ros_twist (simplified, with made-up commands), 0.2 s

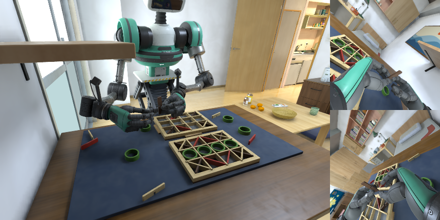R 517 -264 137, 1 99 -15, 99 -3 -13, 18, tips 15 30 125, 24 63 126, 6 63 125, -10 40 66, -21 39 60. L 513 -206 146, 28 -96 -9, -96 -28 4, 1, tips 15 -39 124, 24 -54 126, 7 -55 126, -11 -43 56, -22 -41 51. Base. Camera 1019 -441 384, -83 40 -40, 44 90 -1

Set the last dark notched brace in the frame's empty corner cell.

right_twist: {linear: {x: 0.021, y: 0.023, z: 0.084}, angular: {x: 0.52, y: -0.27, z: 0.36}}
right_gripper: {position: 0.017}
right_thumb: {thumb_x: 0.000, thumb_y: 0.000, thumb_z: 0.000}
right_index: {index_x: 0.000, index_y: 0.000, index_z: 0.000}
right_middle: {middle_x: 0.000, middle_y: 0.000, middle_z: 0.000}
right_ring: {ring_x: 0.000, ring_y: 0.000, ring_z: 0.000}
right_little: {little_x: 0.000, little_y: 0.000, little_z: 0.000}
left_twist: {linear: {x: 0.000, y: 0.000, z: 0.000}, angular: {x: 0.00, y: 0.00, z: 0.00}}
left_gripper: {position: 0.000}
left_thumb: {thumb_x: 0.000, thumb_y: 0.000, thumb_z: 0.000}
left_index: {index_x: 0.000, index_y: 0.000, index_z: 0.000}
left_middle: {middle_x: 0.000, middle_y: 0.000, middle_z: 0.000}
left_ring: {ring_x: 0.000, ring_y: 0.000, ring_z: 0.000}
left_little: {little_x: 0.000, little_y: 0.000, little_z: 0.000}
cmd_vel: {linear: {x: 0.000, y: 0.000}, angular: {z: 0.00}}
